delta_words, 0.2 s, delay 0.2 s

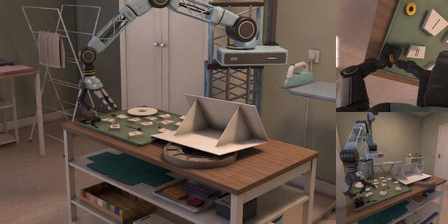R -385 641 2417, 6 100 -3, 90 -6 -43, 22, tips 0 -25 158, 30 121 160, 0 20 160, -30 123 158. Base. Camera 708, 0 26 97, 100 0 0

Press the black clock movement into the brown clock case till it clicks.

R down 28 tipaway 0 close 6t500503500i500502498m500498500r500501500
